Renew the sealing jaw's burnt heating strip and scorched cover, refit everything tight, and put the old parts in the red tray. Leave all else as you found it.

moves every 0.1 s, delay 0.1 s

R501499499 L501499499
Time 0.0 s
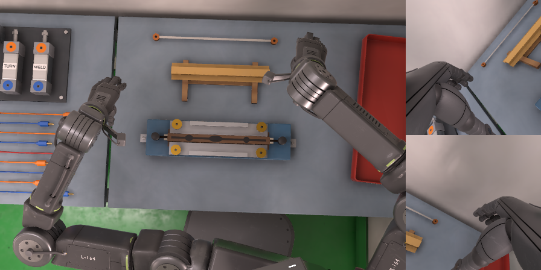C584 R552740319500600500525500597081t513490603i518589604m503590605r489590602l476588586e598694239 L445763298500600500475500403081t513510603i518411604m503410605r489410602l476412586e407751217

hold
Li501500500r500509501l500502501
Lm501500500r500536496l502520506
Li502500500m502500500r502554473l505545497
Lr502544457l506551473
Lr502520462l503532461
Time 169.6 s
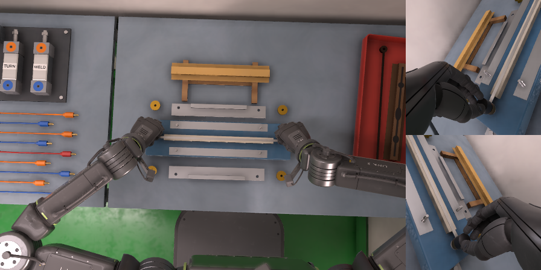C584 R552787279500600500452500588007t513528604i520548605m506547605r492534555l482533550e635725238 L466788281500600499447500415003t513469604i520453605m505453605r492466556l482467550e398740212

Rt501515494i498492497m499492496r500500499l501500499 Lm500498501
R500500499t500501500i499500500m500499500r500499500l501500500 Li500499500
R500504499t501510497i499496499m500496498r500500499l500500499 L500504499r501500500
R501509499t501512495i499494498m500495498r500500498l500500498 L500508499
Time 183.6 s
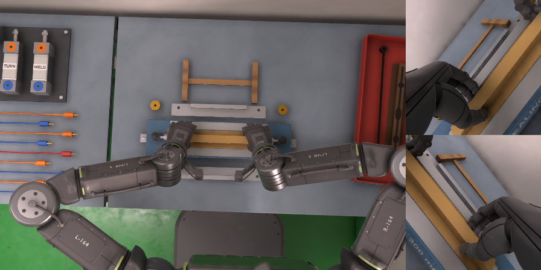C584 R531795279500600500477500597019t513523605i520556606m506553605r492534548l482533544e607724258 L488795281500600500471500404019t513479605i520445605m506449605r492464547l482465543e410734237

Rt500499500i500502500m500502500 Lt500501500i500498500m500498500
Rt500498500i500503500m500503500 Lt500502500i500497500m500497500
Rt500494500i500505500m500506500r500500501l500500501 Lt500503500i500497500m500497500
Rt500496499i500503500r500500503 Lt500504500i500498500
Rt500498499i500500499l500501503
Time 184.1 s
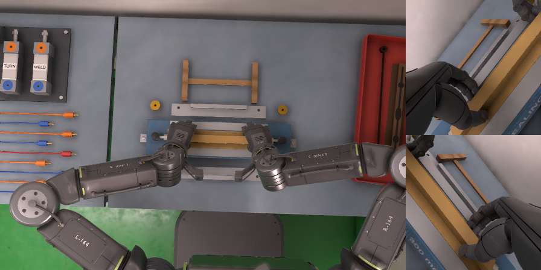C584 R530795279500600500477500597026t512520605i520560606m506557605r492533549l482532544e607724259 L488795281500600500471500404024t513480604i520442605m506446605r492465547l482465543e410734237

Ri500498500r499501504l500500503 L500499499t500503500
R501494499t500501500r499501503 L500494499
R501486499r499501503 L500485499
R500479504l500500501e502485494 L502478504t500498500m500496500r500500502l500501502e502487499
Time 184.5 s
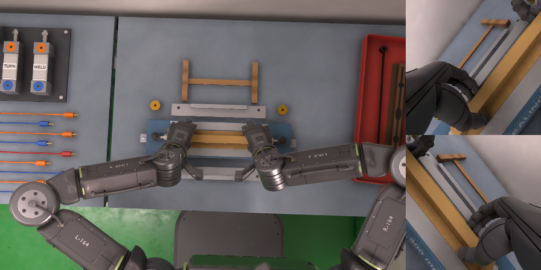C584 R530795279500600500477500597029t512518604i520560606m506560605r492533553l482532548e607724258 L488795281500600500471500404028t513484604i520441605m506445605r492465547l482465543e410734237

R499476512499501500500r500500501l501500501 L504475511499500500500r500501503l500502503
R496480526498501500500l501500501 L507479525498500501500r500499504l501502505
R494487542497500499500l500500501 L511487540496500501500r500501505l500500503
R492498550496499499500 L513498548496499502500t500499500l500500503
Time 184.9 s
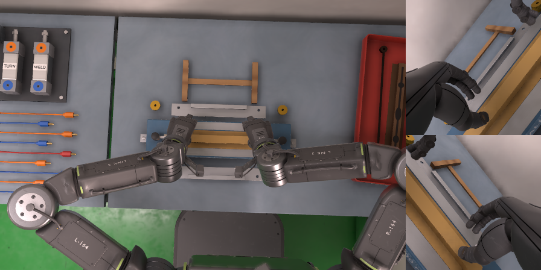C584 R530788283500600499478501598029t513519605i520560606m506560605r491534555l482532549e608720257 L488788284500600499471499404028t513482604i520441605m506441605r492466550l482467546e411730238

R493508549e484510510 L513508548496499501500i500499500r500501503e528496530
R494520540497500500500 L511519540l501501502
R496530530 L508530529499500501500r500500501l501500501
R497531519499500500500 L505531519r500500501
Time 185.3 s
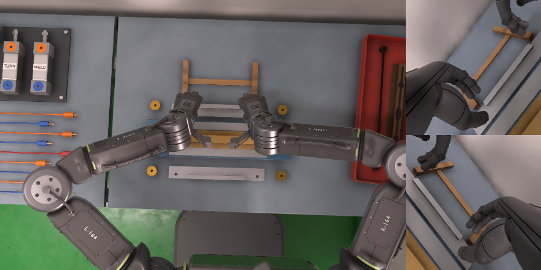C584 R527790298501600494477506597028t513519605i520560606m506560605r492534555l482532549e603722260 L492790299499600494471494404028t513481604i520440605m506441605r492466554l482467549e419728247

R499526511 L503526510500500500500
R500516504 L502516504
R500507501
hold
